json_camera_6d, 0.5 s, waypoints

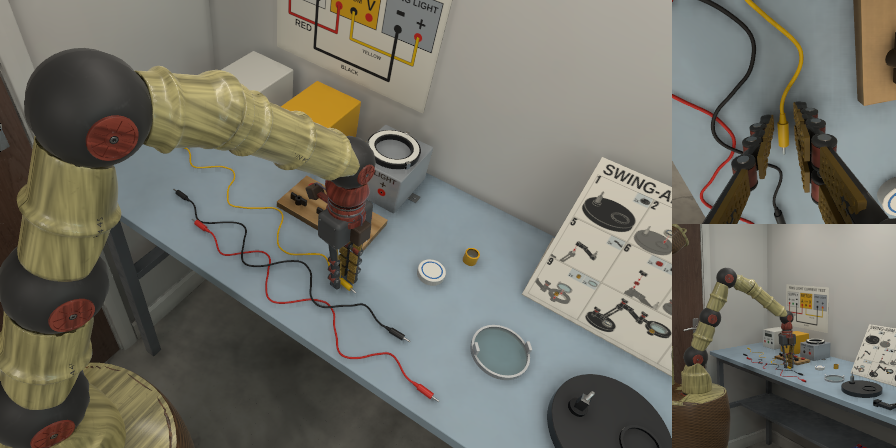R 11 99 1024, -3 71 71, 69 -49 53, 22. Base. Camera 843, 9 -67 -74
{"arm": {"position": [0.011, 0.099, 1.024], "rotation": [-0.720, -0.508, 0.472, 0.693, -0.493, 0.526], "gripper": 0.022}, "base": [0.000, 0.000, 0.000]}

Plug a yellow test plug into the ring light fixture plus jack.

{"arm": {"position": [0.010, 0.102, 1.026], "rotation": [-0.720, -0.508, 0.472, 0.693, -0.491, 0.528], "gripper": 0.000}, "base": [0.000, 0.000, 0.000]}
